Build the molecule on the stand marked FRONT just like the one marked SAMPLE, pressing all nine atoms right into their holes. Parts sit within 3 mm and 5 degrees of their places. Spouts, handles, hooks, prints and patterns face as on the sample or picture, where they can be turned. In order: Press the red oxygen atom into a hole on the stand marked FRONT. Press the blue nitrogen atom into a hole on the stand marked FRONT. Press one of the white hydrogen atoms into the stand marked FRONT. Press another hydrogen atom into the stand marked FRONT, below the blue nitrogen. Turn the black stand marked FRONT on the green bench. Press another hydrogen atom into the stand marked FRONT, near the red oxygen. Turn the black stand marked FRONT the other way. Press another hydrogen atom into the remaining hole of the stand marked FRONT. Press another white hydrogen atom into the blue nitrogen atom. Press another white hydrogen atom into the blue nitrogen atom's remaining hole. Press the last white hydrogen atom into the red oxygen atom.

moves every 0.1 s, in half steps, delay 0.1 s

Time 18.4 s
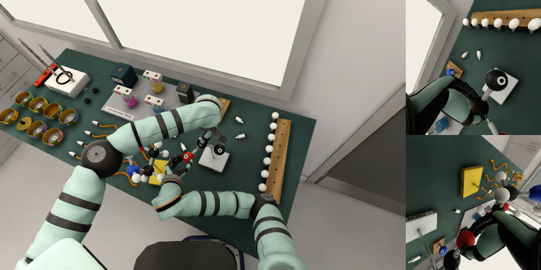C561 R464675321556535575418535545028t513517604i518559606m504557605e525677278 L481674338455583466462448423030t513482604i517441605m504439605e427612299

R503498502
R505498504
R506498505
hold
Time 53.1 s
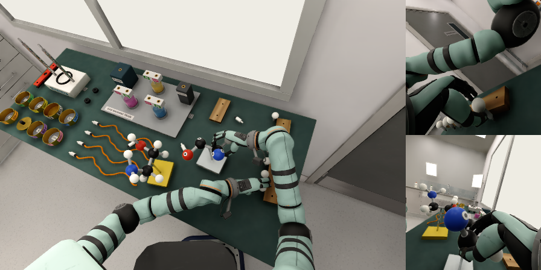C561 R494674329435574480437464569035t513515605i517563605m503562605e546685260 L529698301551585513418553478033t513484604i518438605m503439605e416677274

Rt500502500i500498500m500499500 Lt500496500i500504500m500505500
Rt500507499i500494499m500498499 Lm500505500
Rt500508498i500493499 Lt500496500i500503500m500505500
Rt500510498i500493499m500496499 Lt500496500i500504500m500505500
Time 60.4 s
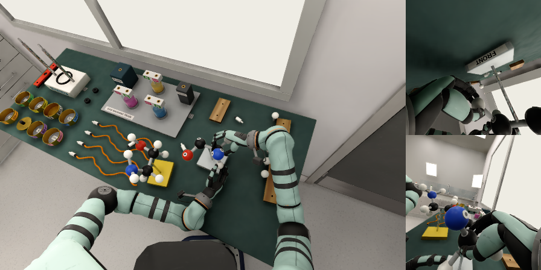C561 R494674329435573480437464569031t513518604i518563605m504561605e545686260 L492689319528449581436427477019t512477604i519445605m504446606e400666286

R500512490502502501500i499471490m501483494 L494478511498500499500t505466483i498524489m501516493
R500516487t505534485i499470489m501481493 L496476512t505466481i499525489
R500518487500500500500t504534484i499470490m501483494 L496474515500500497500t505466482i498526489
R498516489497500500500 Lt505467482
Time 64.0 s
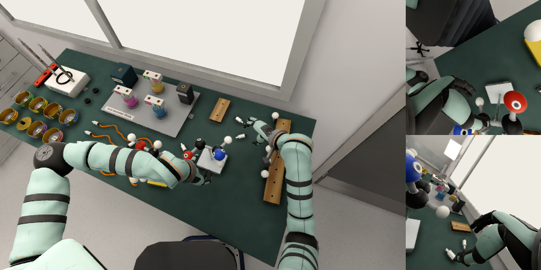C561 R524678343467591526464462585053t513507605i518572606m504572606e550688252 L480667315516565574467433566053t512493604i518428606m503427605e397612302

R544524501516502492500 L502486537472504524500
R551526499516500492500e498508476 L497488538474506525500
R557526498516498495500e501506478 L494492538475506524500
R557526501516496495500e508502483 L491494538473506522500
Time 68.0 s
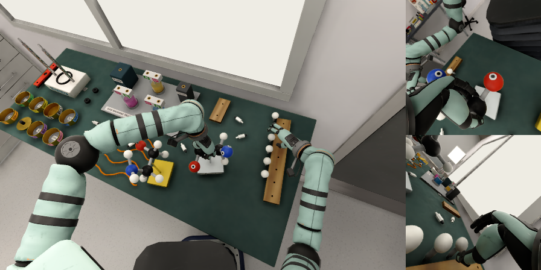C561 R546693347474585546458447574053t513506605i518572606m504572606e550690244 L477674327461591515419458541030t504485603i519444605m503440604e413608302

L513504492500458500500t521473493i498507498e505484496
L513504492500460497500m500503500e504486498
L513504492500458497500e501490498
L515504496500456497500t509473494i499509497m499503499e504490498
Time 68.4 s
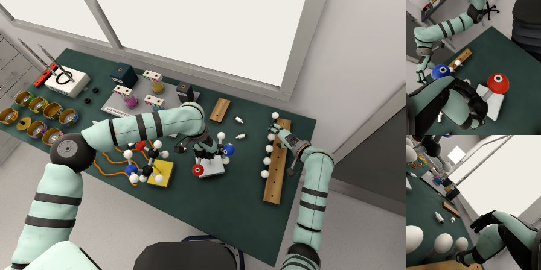C561 R546693347474585546458447574053t513506605i518572606m504572606e550690244 L479674325458591503411458516031t505487603i519445604m505443604e414604301

L512504501501458498500t499476494i498515495
L506504502502458501500t495477494i498517495m500504498
L504504505502458501500
L505504504502460501500i499513497
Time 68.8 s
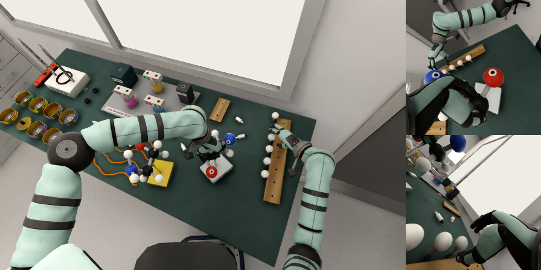C561 R547693346474585546458447574053t513506605i518572606m504572606e550690245 L483674323460591490409459489031t508485604i519442604m504442604e415601300

L506504505502462501500
L506504505502464501500
L505506504500470503500
L502506504500476503500
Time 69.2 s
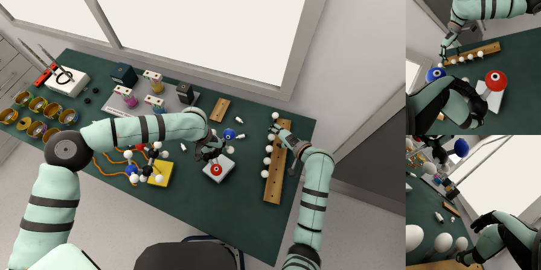C561 R546693347474585546458447574053t513506605i518572606m504572606e550690245 L485673323466591479417460462030t503486603i519444604m505442604e418597299

L498506506500482503500t508475494i498510497
L495508506500488503500
hold
hold
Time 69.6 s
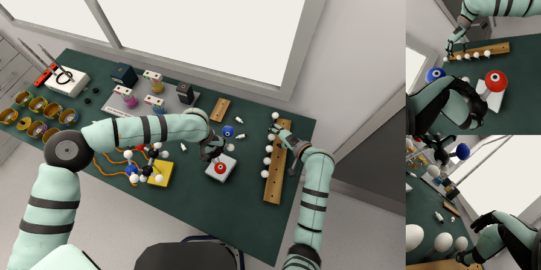C561 R546693347474585546458447574053t513506605i518572606m504572606e550690245 L487673323469592475421460453030t503486603i519444604m505443603e419596298

L493504502504498505500t510474495m498503500
L493500502508498509500e519482492
L495496504512498511500
L495494504512498511500
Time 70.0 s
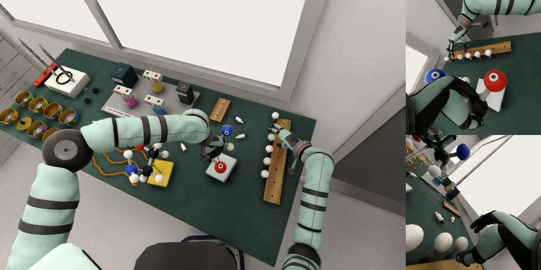C561 R546693347474585546458447574053t513506605i518572606m504572606e550690245 L486673323467592478422460451030t503486603i519444604m505442604e420594298

L494494501513500512500
L494494501513500512500t509476495i499512497m499507498
L494494501513498510500
L496494499511498508500
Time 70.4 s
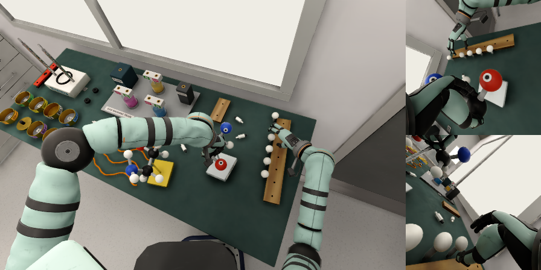C561 R546693347474585546458447574053t513506605i518572606m504572606e550690244 L486672324462591486424460448031t504485604i519442604m504440605e423589295

hold
hold
hold
Le498514506
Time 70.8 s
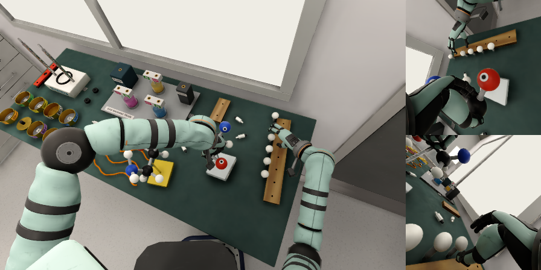C561 R546693347474585546458447574053t513506605i518572606m504572606e550690244 L486672324459591490426461446031t504484604i519442604m504440605e425587294

L497496498e480534517
L497496498500500503500e471554526
Le469564524
Lt508478495i498515497m500509496e476570522
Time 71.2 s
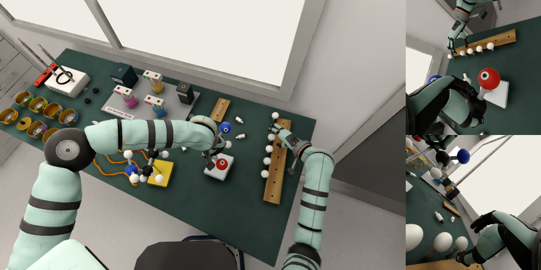C561 R546693347474585546458447574053t513506605i518572606m504572606e550690244 L486672324458590490426460446031t506483604i519441605m504439606e419598299

L501496496504500501500e482556514
L503496490508500503500t504479495i499517495e501530506
L508500483508500506500e511508498
L513500480512500507500e524496495
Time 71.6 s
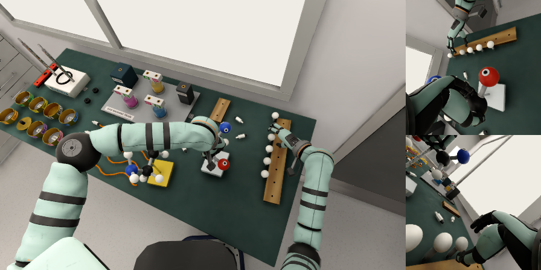C561 R546693347474585546458447574053t513506605i518572606m504572606e550690244 L486673324457590492427460445031t508483604i518440605m504439606e417605301

L514498478516500509500t503479495
L512500477516500509500
L512504477516500509500
L512506477516500509500
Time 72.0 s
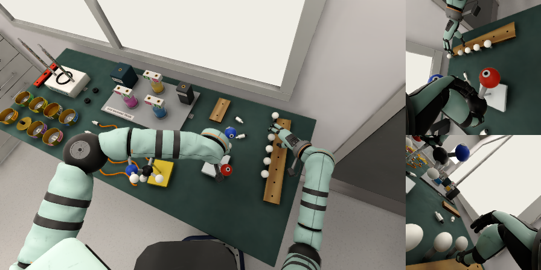C561 R546693347474585546458447574053t513506605i518572606m504572606e550690244 L489674320450587501430461440031t505483604i519441605m505439606e425603298

L512504481514500508500
L509504484511500506500
L504502488506500505500
Li499514496
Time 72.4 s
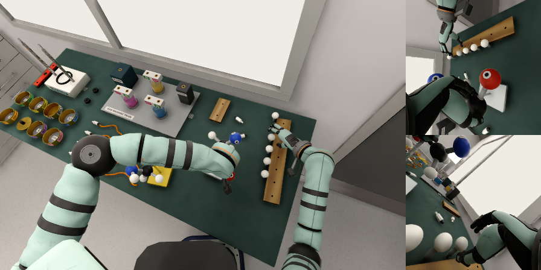C561 R546693347474585546458447574053t513506605i518572606m504572606e550690244 L492675317446583509432462437030t504484604i519442605m504440605e430601297

L498502496
hold
hold
L492502497498502496500
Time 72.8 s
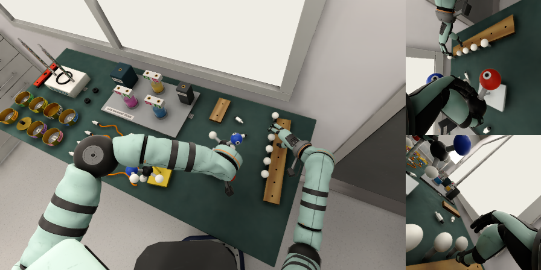C561 R546693347474585546458447574053t513506605i518572606m504572606e550690244 L492675317445583509433462436030t504484604i518442604m504440605e431601296

L490502500495502494500
L485502504493500492500
L482504507490500490500
L482504507488500489500
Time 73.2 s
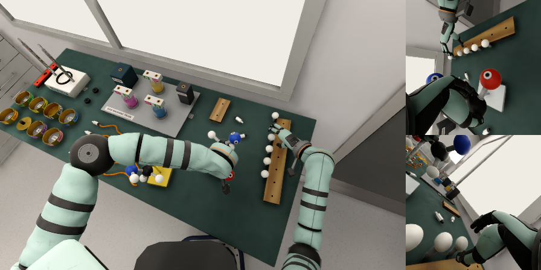C561 R546693347474585546458447574053t513506605i518572606m504572606e550690244 L491675318448585508431464437030t504484604i518442604m504440605e428601297

L482504507491500488500
L485502504493500490500
L487502500493502492500
L493502500
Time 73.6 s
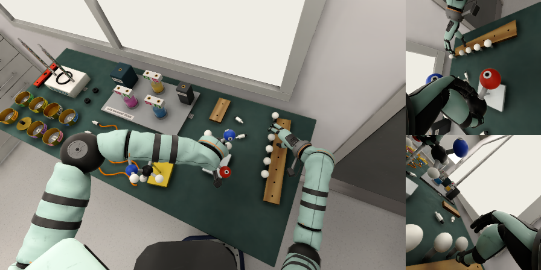C561 R546693347474585546458447574053t513506605i518572606m504572606e550690244 L487676320456590502428466440031t505484604i518442605m504440605e419604300

hold
hold
hold
L497496498497496500500
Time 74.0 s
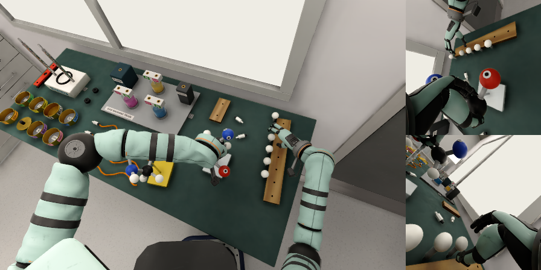C561 R546693347474585546458447574053t513506605i518572606m504572606e550690244 L487676320457590502427466440031t505484604i518442605m504440605e419604300

L499492502497492500500
L499492504498492499500
L500494507498490499500
L500494510498486499500
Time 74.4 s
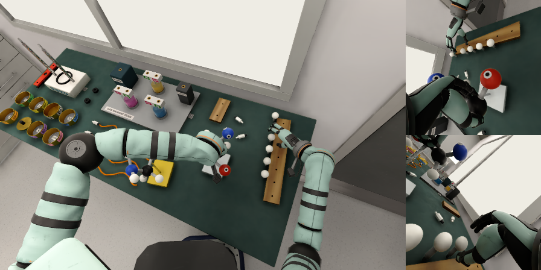C561 R546693347474585546458447574053t513506605i518572606m504572606e550690244 L487675321457590496431465436031t505484604i519442605m504440605e420604300

L500494513500486500500
L502496514500486500500
L502498514498486499500
L499498514498486499500
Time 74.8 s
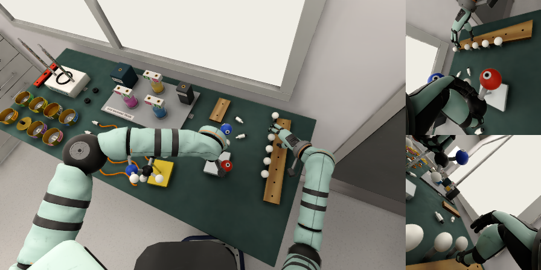C561 R546693347474585546458447574053t513506605i518572606m504572606e550690244 L488675323457590491438464431030t504484604i519442604m505440605e422604300

L498498513500488500500
L497498510500490500500
L497500508500492500500t507477495i498512497
L496500505
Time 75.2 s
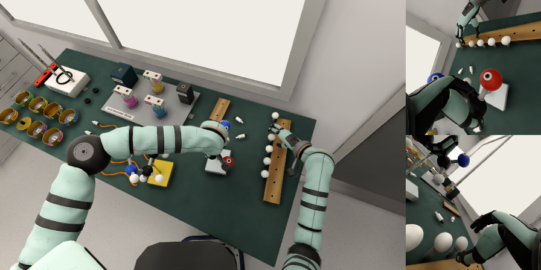C561 R546693347474585546458447574053t513506605i518572606m504572606e550690245 L489675326459590486444463426030t504485604i519443604m505441605e424605299

hold
L496500502
hold
Rt499502500i500498500m500497500 L496502499502498501500t506482497i499509498m500506498
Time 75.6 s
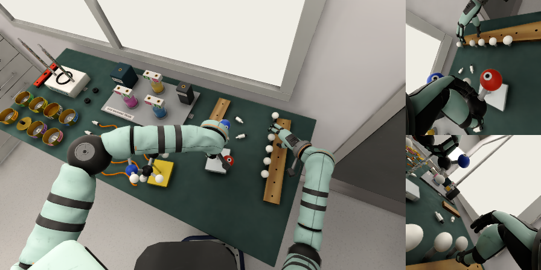C561 R546693347474585546458447574053t513506605i518572606m504572606e550690245 L489675326459590486444463426031t504485604i518442604m505441605e424605299

Rt500503500i500499500m500499500 L498504493506498502500t502494499i500503499m500502499
Rt500508500i499495500m500497500 L501506488509500504500t500501500i500499500m500499500
Rt500501500i499500500m500499500 L500504490t500501500i500499500m500499500
Rt500506499i500495499m500497499 Lt500501500i500498500m500498500
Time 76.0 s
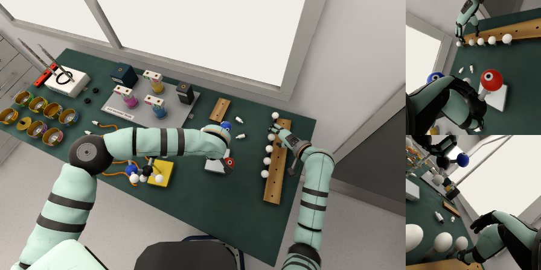C561 R546693347474585546458447574045t513511605i517569606m504569606e550690245 L489676325457590490445465424034t503487604i518441604m505440605e425604299

Rt500498500i500500499m500500499 L501492498t500501500i500497500m500497500
L506482499t502504500i500493500m500493500
Ri500502500m500501500 L513464502501502498500t506509500i500489501m499488500
L519452502500504497500t508507501m498488500
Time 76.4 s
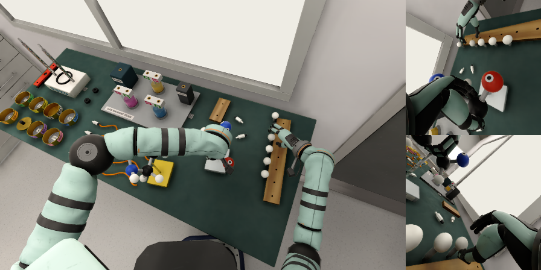C561 R546693347474585546458447574046t513511605i518569605m504569605e550690244 L490674325457590490445465424041t504489604i518437604m505435605e426604298

L511460498494514491500t507503501m498492500
L501474496491524486500i500497500m499499500
L494484495489528484500
L491490496489530482500t501499500
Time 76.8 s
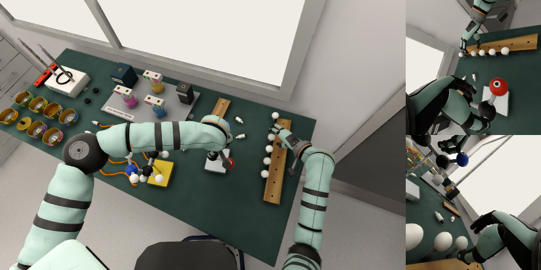C561 R546693347474585546458447574047t513510605i518569605m504569605e550690244 L493667325463592491433466434054t512494605i518429605m503426605e423602299

L491494496492530481500
L491496496493528482500
L489496494493526482500
L489498494493526482500
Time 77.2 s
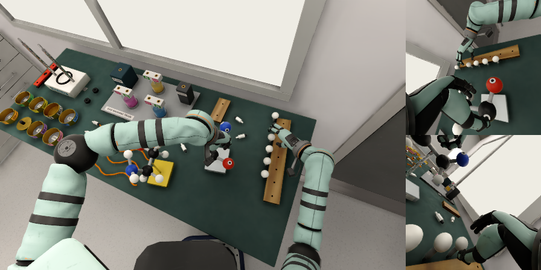C561 R546693347474585546458447574047t513510605i518569605m504569605e550690244 L492666325473596492416473452053t512494605i518428605m503427605e413608302

L491502496496522485500
L491504496497516488500
L494504495498508493500
L495504496500502497500
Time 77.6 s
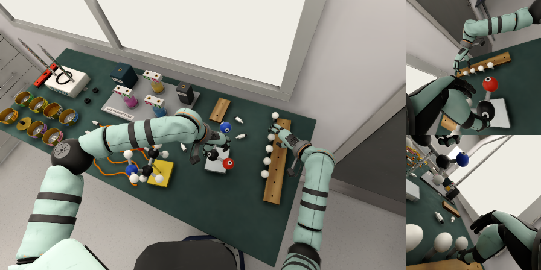C561 R546693347474585546458447574047t513510605i518569605m504569605e550690244 L490667324482598492408481466053t512493605i518428605m503427605e406614302

L498502496
hold
hold
hold
R495510504t500505500i500495501m500496501 L492510501500502500500t501496500i500505500m500505500
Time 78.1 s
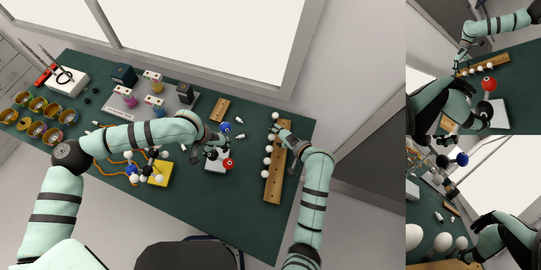C561 R546693347474585546458447574047t513510605i518569605m504569605e550690244 L490668324483598492408481466053t512493605i518428605m503427605e405616303

R491520508 L488522503
R490518510t500505500i500495500m500495500 L489522502i500505500m500505500
R492514507t500505500i500495500m500495500 L492516497t500496500i500505500m500505500
R496506502i500494500m500494500 L495508496t500496500i500505500m500505500
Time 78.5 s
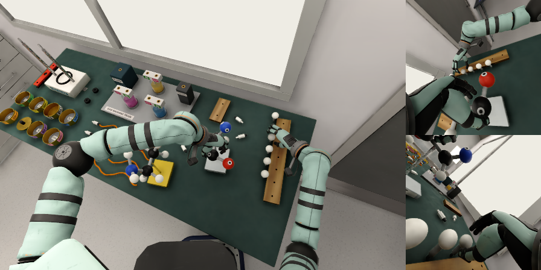C561 R545697349474585546458447574039t513514605i518565606m504565606e549691245 L489672325483598492407481467045t513490605i518433605m503432605e404618303

Rt500504500m500495500 Lt500496500i500505500m500505500
Rt500504500i500494500m500495500 Lt500496500i500505500m500505500
Rt500504500i500493500m500494500 Lt500496500i499500500m500505500
Rt499505500i500493500m500495500 Lt500496500m500505500
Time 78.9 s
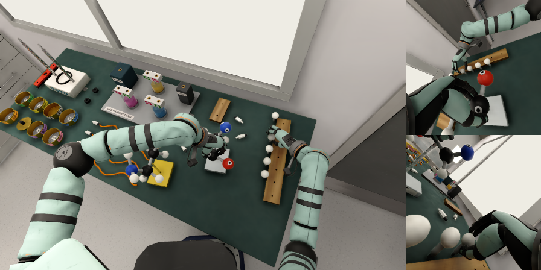C561 R545698349474585546458447574029t513518605i518559606m504559605e548691246 L489673325483598492407481467036t513486605i518437605m503437605e403619303

Rt499505500i500493500m500494500 Lt500499500i500499500m500499500
Rt499500500i500498500m500494500 Lt500494499i500505499m500502499
Rt500504499i500496499m500498499 Lt501488498i500509499m500504499
R498496499t501511497i500492497m500498498 Lt501484496i500512497m500507498
